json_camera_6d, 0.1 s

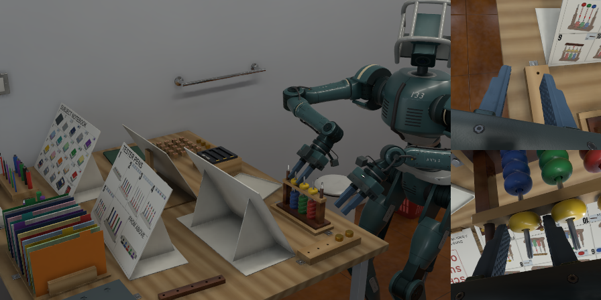R 247 100 1994, -62 78 -2, 45 34 -82, 39. L 343 167 1668, -68 72 9, -28 -37 88, 35. Base. Camera 994, -1 -92 -38
{"right": {"position": [0.247, 0.100, 1.994], "rotation": [0.639, 0.522, 0.566, 0.452, 0.341, -0.824], "gripper": 0.039}, "left": {"position": [0.343, 0.167, 1.668], "rotation": [-0.675, -0.579, -0.457, -0.278, -0.375, 0.884], "gripper": 0.035}, "base": [0.000, 0.000, 0.000]}

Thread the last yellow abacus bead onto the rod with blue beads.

{"right": {"position": [0.247, 0.102, 1.994], "rotation": [0.638, 0.522, 0.566, 0.453, 0.340, -0.824], "gripper": 0.047}, "left": {"position": [0.343, 0.167, 1.668], "rotation": [-0.675, -0.579, -0.457, -0.278, -0.375, 0.884], "gripper": 0.035}, "base": [0.000, 0.000, 0.000]}
